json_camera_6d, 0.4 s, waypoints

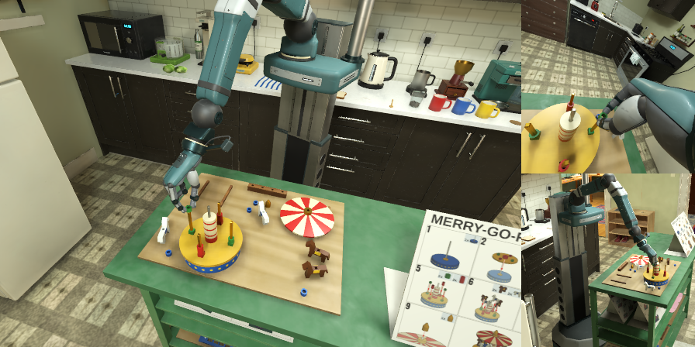R -185 82 690, 12 90 43, -76 36 -54, 2, tips 15 35 124, 16 60 125, 7 45 62. Base. Camera 1543, 5 -80 -60
{"arm": {"position": [-0.185, 0.082, 0.690], "rotation": [0.637, 0.263, -0.725, -0.762, 0.359, -0.539], "gripper": 0.002, "thumb": [0.015, 0.035, 0.124], "index": [0.016, 0.060, 0.125], "middle": [0.007, 0.045, 0.062]}, "base": [0.000, 0.000, 0.000]}

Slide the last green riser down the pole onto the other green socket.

{"arm": {"position": [-0.187, 0.091, 0.695], "rotation": [0.636, 0.266, -0.725, -0.763, 0.357, -0.539], "gripper": 0.000, "thumb": [0.016, 0.044, 0.121], "index": [0.017, 0.050, 0.122], "middle": [0.007, 0.045, 0.062]}, "base": [0.001, 0.000, 0.000]}
